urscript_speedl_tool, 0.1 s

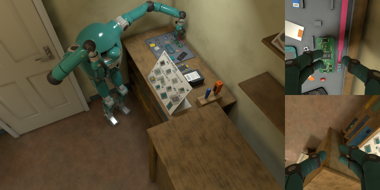R -275 1039 880, 20 97 -16, 50 4 87, 22, tips 0 -20 145, 12 19 146, -12 19 147. L 316 1384 1672, 0 100 -1, 92 0 40, 35, tips 0 27 145, 12 -25 147, -12 -25 147. Base. Camera 2275, -2 82 58, 100 3 0

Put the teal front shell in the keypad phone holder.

speedl(in_tool([0.000, 0.000, 0.000, 0.00, 0.00, 0.00]), a=5) # right
rq_move(210) # right
set_thumb([0.000, 0.000, 0.000]) # right
set_index([0.000, 0.000, 0.000]) # right
set_middle([0.000, 0.000, 0.000]) # right
speedl(in_tool([-0.134, -0.219, 0.009, 0.00, 0.00, 0.00]), a=5) # left
rq_move(170) # left
set_thumb([0.000, 0.000, 0.000]) # left
set_index([0.000, 0.000, 0.000]) # left
set_middle([0.000, 0.000, 0.000]) # left
set_base([0.000, 0.000, 0.00])
